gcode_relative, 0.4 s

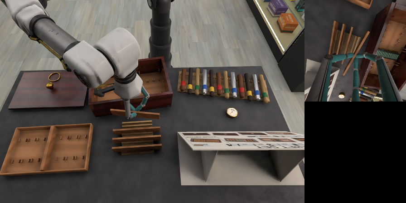R 469 -432 971, -1 4 -100, -75 66 4, 3, tips 0 -11 199, 6 4 198, -3 4 199. Base. Camera 775 -543 1541, -45 27 -85, 54 84 -2

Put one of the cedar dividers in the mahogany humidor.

G91 G1 X-38.4 Y50.8 Z32.2 A5.1 B3.5 C-24.8 S0.5
